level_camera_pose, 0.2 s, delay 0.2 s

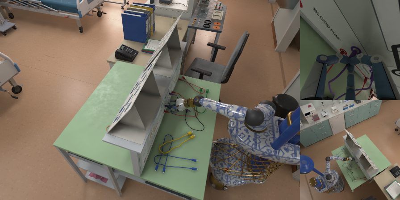R 137 1058 860, -70 64 33, 9 -37 92, 1, tips 0 -8 132, 6 3 129, -7 7 133. Base. Camera 1185, 0 75 66, 100 0 0
R534765465430564533509463592001t500500500i500500500m500500500 B500500500

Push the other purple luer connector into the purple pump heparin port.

R531765466430564532509463592000t500513491i489494491m519486483
